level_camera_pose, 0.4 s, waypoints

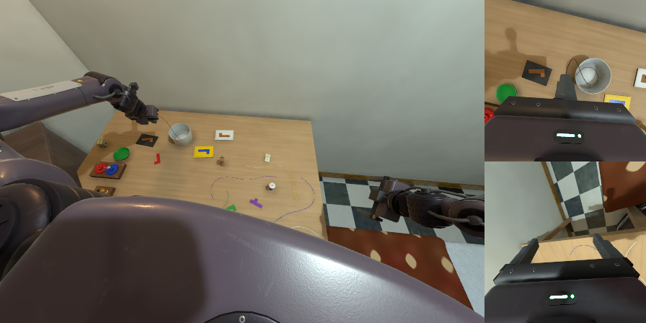R 444 558 172, 10 90 42, -35 43 -83, 110. L -414 568 534, -6 91 41, 100 5 6, 0. Base. Camera 728, 0 87 49, 100 0 0
R611640293510590542465543417110 L396642384494591541600505506000 B500500500

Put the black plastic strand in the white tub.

L411653392498591541598510482000
